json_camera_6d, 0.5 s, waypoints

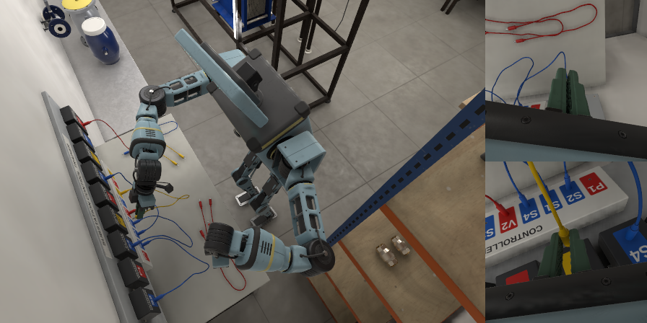R -381 193 1074, -34 78 52, 50 62 -60, 11. L -74 305 959, -6 47 88, 11 88 -47, 3. Base. Camera 2128, -1 -47 -88
{"right": {"position": [-0.381, 0.193, 1.074], "rotation": [0.794, -0.059, 0.605, 0.505, 0.618, -0.603], "gripper": 0.011}, "left": {"position": [-0.074, 0.305, 0.959], "rotation": [0.993, -0.070, 0.100, 0.109, 0.878, -0.467], "gripper": 0.003}, "base": [0.000, 0.000, 0.000]}

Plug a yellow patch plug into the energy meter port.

{"right": {"position": [-0.386, 0.192, 1.072], "rotation": [0.795, -0.058, 0.603, 0.503, 0.619, -0.603], "gripper": 0.000}, "left": {"position": [-0.074, 0.305, 0.959], "rotation": [0.992, -0.070, 0.100, 0.109, 0.878, -0.467], "gripper": 0.007}, "base": [0.000, 0.000, 0.000]}
